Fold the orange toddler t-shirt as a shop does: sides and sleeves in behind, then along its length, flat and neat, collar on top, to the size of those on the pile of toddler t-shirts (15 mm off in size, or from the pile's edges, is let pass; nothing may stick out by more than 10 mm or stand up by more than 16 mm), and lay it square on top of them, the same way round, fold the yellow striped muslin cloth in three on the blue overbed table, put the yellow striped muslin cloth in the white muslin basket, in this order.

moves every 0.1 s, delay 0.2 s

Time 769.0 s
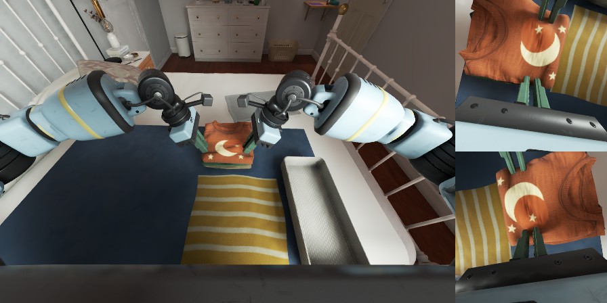C551 R515596327461592500499500600010e603554290 L484596328539592500500500400009e397551288 E500552

R500502500
hold
L500501500
R501503500 L500502500
hold
L500502500
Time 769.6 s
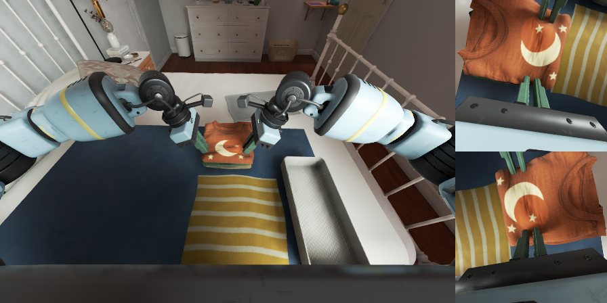C551 R515596327460592500499500600010e603554290 L484596328539592500500500400009e396552288 E500552

L500502500
R500503500 L500502500
L500502500
hold
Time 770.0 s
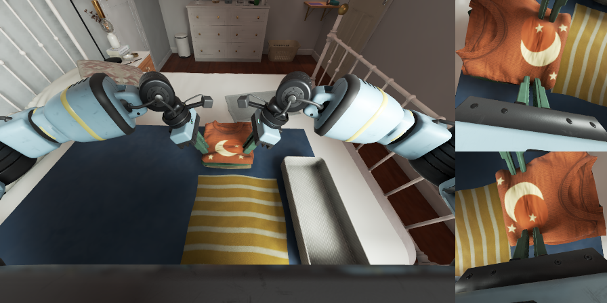C551 R515596327460592500499500600010e603554290 L484597328539592500500500400009e396552288 E500552

L500502501
hold
L500502500
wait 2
R501499500500500499497 L500497500500500500497
R501495500 L500492500
R500490500500500500497 L500488500
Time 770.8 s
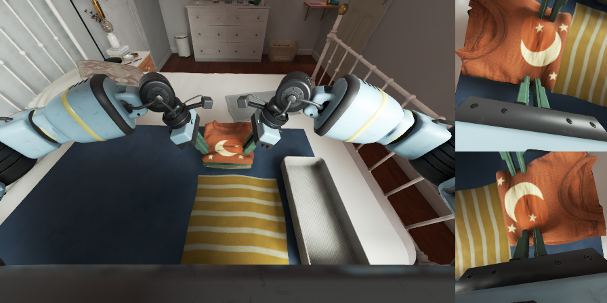C551 R515596327461592500499500600006e603554290 L484596328539592500500500400009e396552288 E500552

R500487500 L500486500500500500504
R500486500500500500507 L501485500
R499487500 L501486500
R499491499500500501500 L500490500
